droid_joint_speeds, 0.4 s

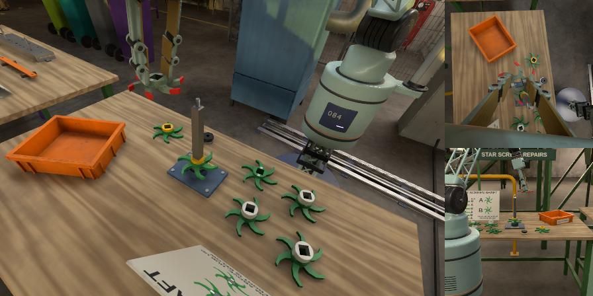R joints 22 37 86 -21 57 -88, 782 -416 1124, -9 -29 -95, -97 22 2, 46. Torso joints 150. Base. Camera 1098 -48 1320, -65 -36 -68, -54 84 8

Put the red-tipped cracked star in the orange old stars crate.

[0.18, 0.23, -0.21, 0.01, -0.22, -0.60, 0.85, 0.000, 0.000, 0.000, 0.000]
